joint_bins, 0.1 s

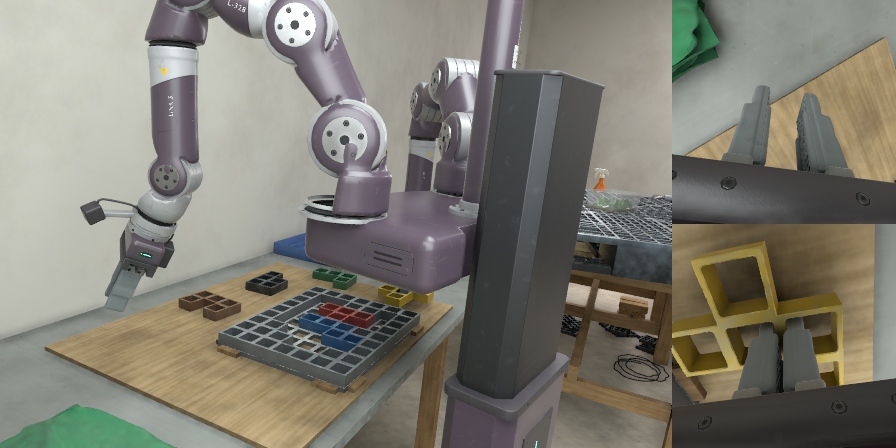R joints 41 43 49 88 73 0 58, 285 -385 41, -1 1 -100, 15 -99 -1, 8. L joints 34 28 28 125 1 -27 -149, 350 383 185, 35 24 -91, 87 -44 21, 25. Torso joints 818. Base. Camera -408 768 496, 62 -75 -21, -76 -65 8

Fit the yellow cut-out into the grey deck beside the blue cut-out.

118 114 135 136 125 129 125 1 128 128 128 128 128 128 128 67 128 128 128 128
